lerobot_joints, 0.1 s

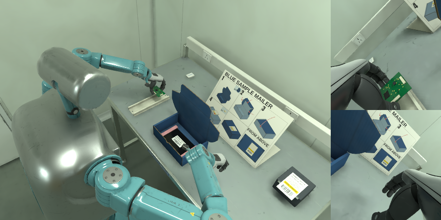R joints 87 63 -97 125 40 -72 83, 473 -268 130, 0 0 -100, 99 -17 0, 49, tips 15 15 124, 21 78 126, 4 79 125. L joints 80 55 -91 88 52 -46 50, 592 329 81, 0 0 -100, -100 -1 0, 46, tips 15 -15 124, 21 -77 125, 4 -76 125. Torso joints 314. Base. Camera -18 -615 1093, 40 56 -72, 82 -58 0
{"right_j1.pos": 86.7, "right_j2.pos": 63.2, "right_j3.pos": -96.9, "right_j4.pos": 125.2, "right_j5.pos": 39.7, "right_j6.pos": -71.6, "right_j7.pos": 82.5, "right_grip.pos": 51, "right_thumb_x.pos": 15.1, "right_thumb_y.pos": 15.0, "right_thumb_z.pos": 124.5, "right_index_x.pos": 21.1, "right_index_y.pos": 78.4, "right_index_z.pos": 125.6, "right_middle_x.pos": 4.2, "right_middle_y.pos": 78.8, "right_middle_z.pos": 125.4, "left_j1.pos": 79.9, "left_j2.pos": 54.9, "left_j3.pos": -91.3, "left_j4.pos": 88.0, "left_j5.pos": 51.8, "left_j6.pos": -46.4, "left_j7.pos": 49.9, "left_grip.pos": 48, "left_thumb_x.pos": 15.3, "left_thumb_y.pos": -15.4, "left_thumb_z.pos": 124.2, "left_index_x.pos": 20.9, "left_index_y.pos": -76.6, "left_index_z.pos": 125.1, "left_middle_x.pos": 4.0, "left_middle_y.pos": -76.5, "left_middle_z.pos": 125.4, "t1.pos": 314.0, "forward.pos": 0.0, "left.pos": 0.0, "turn_left.pos": 0.0}

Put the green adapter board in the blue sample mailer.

{"right_j1.pos": 86.7, "right_j2.pos": 63.2, "right_j3.pos": -96.8, "right_j4.pos": 125.3, "right_j5.pos": 39.8, "right_j6.pos": -71.7, "right_j7.pos": 82.5, "right_grip.pos": 51, "right_thumb_x.pos": 15.2, "right_thumb_y.pos": 14.7, "right_thumb_z.pos": 124.5, "right_index_x.pos": 21.1, "right_index_y.pos": 78.6, "right_index_z.pos": 125.7, "right_middle_x.pos": 4.2, "right_middle_y.pos": 79.0, "right_middle_z.pos": 125.4, "left_j1.pos": 82.5, "left_j2.pos": 57.3, "left_j3.pos": -92.4, "left_j4.pos": 98.0, "left_j5.pos": 49.1, "left_j6.pos": -52.1, "left_j7.pos": 56.6, "left_grip.pos": 33, "left_thumb_x.pos": 15.4, "left_thumb_y.pos": -22.5, "left_thumb_z.pos": 123.4, "left_index_x.pos": 20.8, "left_index_y.pos": -72.4, "left_index_z.pos": 124.6, "left_middle_x.pos": 4.1, "left_middle_y.pos": -72.9, "left_middle_z.pos": 124.7, "t1.pos": 313.7, "forward.pos": -0.1, "left.pos": 0.1, "turn_left.pos": 0.0}
